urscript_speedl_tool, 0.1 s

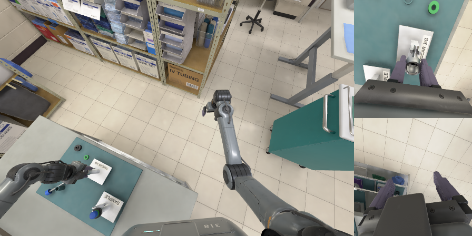R 223 768 330, 0 100 0, 100 0 7, 94. L -501 773 -20, 0 100 0, 40 0 91, 33. Base. Camera 910, 0 93 36, 100 0 0

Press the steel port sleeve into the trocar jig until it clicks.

speedl(in_tool([0.000, 0.000, 0.000, 0.00, 0.00, 0.00]), a=5) # right
rq_move(0) # right
speedl(in_tool([-0.002, -0.005, 0.020, 0.00, 0.00, 0.00]), a=5) # left
rq_move(255) # left
set_base([0.000, 0.000, 0.00])
